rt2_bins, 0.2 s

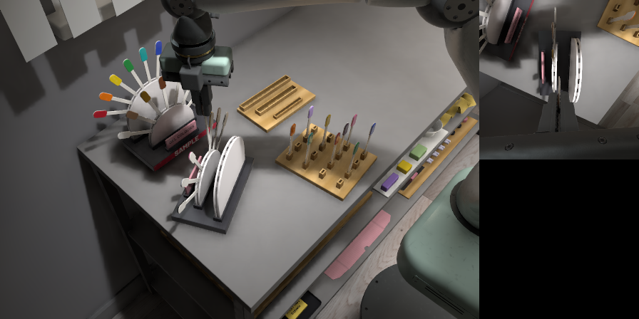R 500 353 247, 0 -1 -100, -84 -54 1, 3. Camera 21 716 793, 48 -44 -76, -71 -70 -4

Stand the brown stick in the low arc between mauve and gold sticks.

0 132 133 109 129 127 112 255
